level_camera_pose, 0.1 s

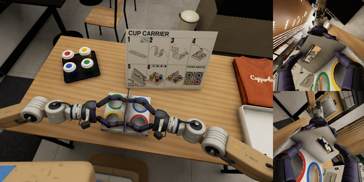R -6 522 195, -94 13 31, 9 -80 60, 90, tips 0 -54 146, 0 53 147. L -41 522 199, 99 13 6, -7 80 -60, 91, tips 0 54 146, 0 -53 146. Base. Camera 678, 3 87 49, 100 -3 0
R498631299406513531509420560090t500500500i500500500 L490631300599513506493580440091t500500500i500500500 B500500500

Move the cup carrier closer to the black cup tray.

R498630298406513531508420560075t500504500i500495501 L491630299599513505493580440076t500497501i500505501 B501507505
